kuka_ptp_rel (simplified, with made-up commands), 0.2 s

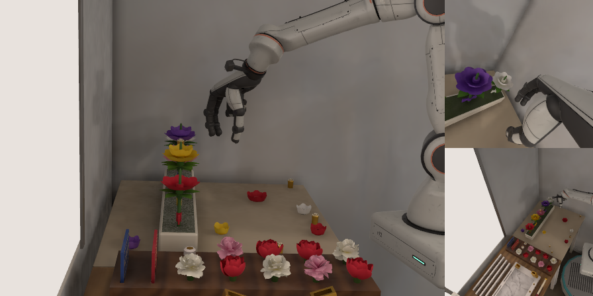R joints 39 4 109 -43 45 41, 484 -406 185, 1 0 -100, 32 -95 0, 69, tips 21 21 177, 33 111 178, 9 112 178, -14 57 94, -30 56 84. Torso joints 430. Base. Camera 1030 1157 553, -32 -92 -24, -95 31 5

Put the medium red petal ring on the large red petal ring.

PTP_REL {A1 -0.40, A2 -3.23, A3 8.19, A4 -3.85, A5 -3.84, A6 8.24}
GRIP(68.8)
